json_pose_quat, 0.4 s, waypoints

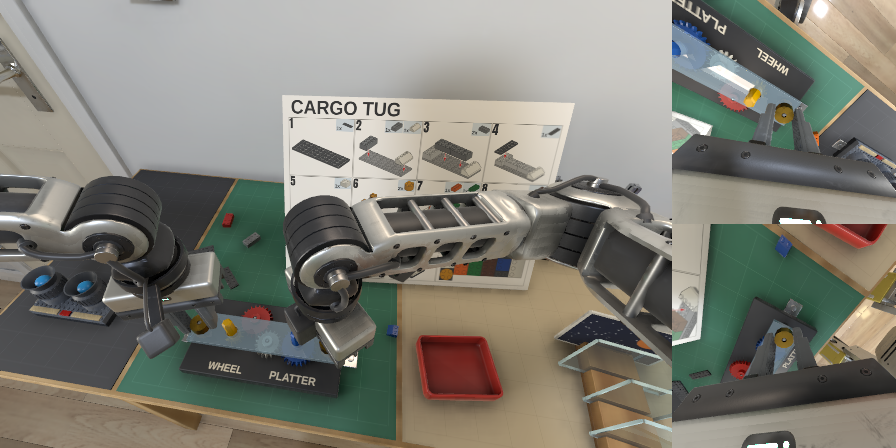R 274 -14 860, 0 0 -100, -89 -46 0, 25. L 319 168 859, 0 0 -100, -9 100 0, 25. Base. Camera 119 -8 1260, 67 -7 -74, -10 -100 0
{"right": {"position": [0.274, -0.014, 0.860], "rotation": [0.001, 0.856, -0.517, -0.001], "gripper": 0.025}, "left": {"position": [0.319, 0.168, 0.859], "rotation": [0.000, 0.046, -0.999, 0.001], "gripper": 0.025}, "base": [0.000, 0.000, 0.000]}

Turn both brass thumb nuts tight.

{"right": {"position": [0.274, -0.013, 0.860], "rotation": [0.002, 0.843, -0.538, -0.002], "gripper": 0.000}, "left": {"position": [0.318, 0.168, 0.859], "rotation": [0.000, 0.026, -1.000, 0.001], "gripper": 0.000}}
